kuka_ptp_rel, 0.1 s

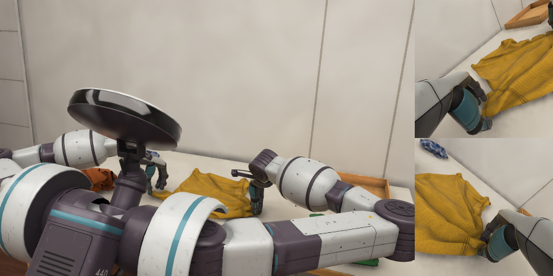R joints 127 55 -87 118 60 -68 55, 753 -151 825, 1 0 -100, 97 25 1, 0, tips 23 47 154, 31 68 154, 6 63 155. L joints 114 67 -70 123 62 -72 46, 718 260 839, 0 0 -100, -98 18 -1, 41, tips 22 -27 154, 30 -88 155, 6 -88 154. Torso joints 233. Base. Camera -482 -473 1487, 88 37 -30, 40 -92 3

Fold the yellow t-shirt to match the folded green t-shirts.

L: PTP_REL {A1 -0.48, A2 0.02, A3 -0.11, A4 0.01, A5 -0.48, A6 0.37, A7 0.12}
L: GRIP(40.6)
